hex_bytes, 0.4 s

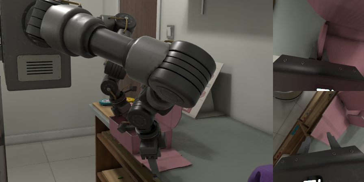R 70 432 936, 23 89 39, 15 -43 89, 56. L -11 438 1311, 43 88 20, 41 2 -91, 9. Camera 1264, 0 22 98, 100 -2 0

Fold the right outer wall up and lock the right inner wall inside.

7BF4AB8D85A1856386704800801800800800801EFF
